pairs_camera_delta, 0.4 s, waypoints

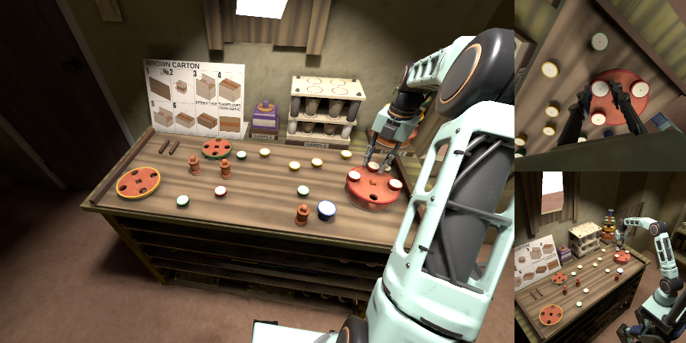R 387 -27 736, 0 71 71, 72 49 -49, 38. Base. Head 8 45. Camera 606, 0 -71 -71

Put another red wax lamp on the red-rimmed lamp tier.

position x=+0 y=+2 z=+2 rotation rx=+0.0 ry=+0.0 rz=+0.0 grip=-11 | head pan=+0.1 tilt=+0.1
